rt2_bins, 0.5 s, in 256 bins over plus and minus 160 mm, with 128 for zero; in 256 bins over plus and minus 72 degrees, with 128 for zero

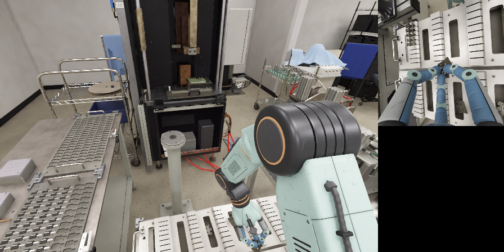R 318 -93 893, -45 -32 -83, 50 69 -53, 7, tips 0 -9 147, 12 7 147, -9 6 147. Base. Camera 60 193 1550, 82 -16 -54, -19 -98 0

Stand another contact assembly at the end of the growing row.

0 97 74 129 105 104 50 255 128 128 128 128 128 128 128 128 128 128 128 128
